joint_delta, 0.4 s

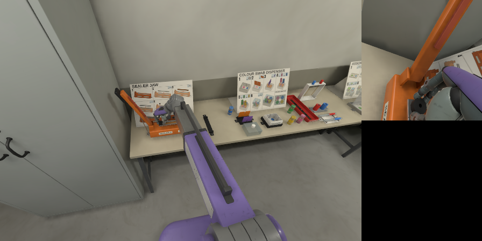R joints -5 83 173 33 -63 -64, 739 166 104, 0 0 -100, 50 86 0, 19, tips 14 29 122, 25 62 123, 6 64 123, -8 28 65, -17 31 56. Torso joints 688. Base. Head -10 47. Camera 35 158 867, 67 -12 -73, -17 -98 0

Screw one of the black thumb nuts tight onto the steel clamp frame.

R510503530536399350502t500499500i500501500m500501500r500500500l500500501 B500500500
